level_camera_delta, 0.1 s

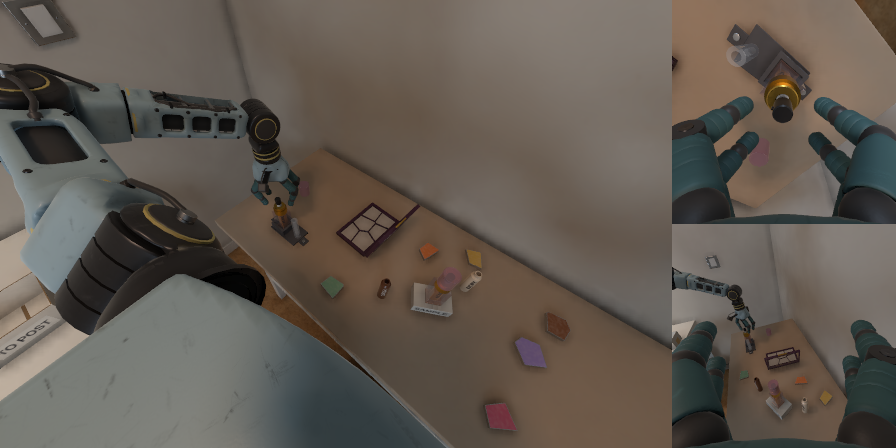R 391 148 106, -55 17 82, 84 11 54, 112, tips 19 -66 131, 19 66 131, -19 66 131, -19 -66 131. L -155 504 459, 0 100 0, -100 0 4, 51, tips 19 33 131, 19 -34 131, -19 -32 131, -19 32 131. Base. Camera 621, 0 81 59, 100 0 0

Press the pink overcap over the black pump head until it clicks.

R500500500t500500500i500500500m500500500r500500500 L504470510500500500499t500500500i500500500m500499500r500501500 B500500500
